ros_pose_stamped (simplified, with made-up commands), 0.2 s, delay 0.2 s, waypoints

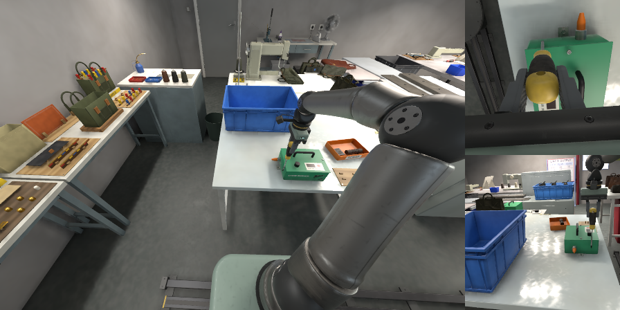R 537 -107 210, 0 1 -100, 100 -2 0, 32. Base. Camera 13 152 703, 69 2 -72, 2 -100 0
pose: {position: {x: 0.5374, y: -0.1065, z: 0.2101}, orientation: {x: -0.713, y: -0.701, z: -0.005, w: 0.003}}
gripper: {position: 0.0319}
base: {forward: 0.0000, left: 0.0000, turn_left: 0.000}

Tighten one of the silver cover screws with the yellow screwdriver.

pose: {position: {x: 0.5374, y: -0.1042, z: 0.2550}, orientation: {x: -0.713, y: -0.701, z: -0.002, w: 0.000}}
gripper: {position: 0.0291}
base: {forward: 0.0002, left: 0.0004, turn_left: -0.001}
